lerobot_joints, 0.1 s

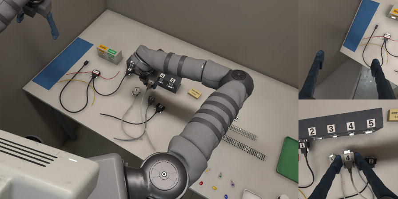R joints 87 56 -100 109 -139 95 -113, 538 -327 111, 20 -16 -97, -64 -77 -1, 32. L joints 99 3 -75 49 117 -139 65, 703 89 371, 25 28 -93, -41 -84 -36, 124. Camera -54 -178 977, 50 -12 -86, -20 -98 2
{"right_j1.pos": 87.5, "right_j2.pos": 56.3, "right_j3.pos": -100.4, "right_j4.pos": 108.8, "right_j5.pos": -139.2, "right_j6.pos": 95.2, "right_j7.pos": -112.9, "right_grip.pos": 25, "left_j1.pos": 99.0, "left_j2.pos": 3.1, "left_j3.pos": -74.5, "left_j4.pos": 49.5, "left_j5.pos": 116.6, "left_j6.pos": -139.0, "left_j7.pos": 65.5, "left_grip.pos": 100}

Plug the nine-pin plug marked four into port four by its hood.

{"right_j1.pos": 83.3, "right_j2.pos": 57.4, "right_j3.pos": -100.9, "right_j4.pos": 105.9, "right_j5.pos": -140.8, "right_j6.pos": 90.7, "right_j7.pos": -110.9, "right_grip.pos": 0, "left_j1.pos": 99.0, "left_j2.pos": 3.1, "left_j3.pos": -74.6, "left_j4.pos": 49.4, "left_j5.pos": 116.6, "left_j6.pos": -139.0, "left_j7.pos": 65.5, "left_grip.pos": 100}
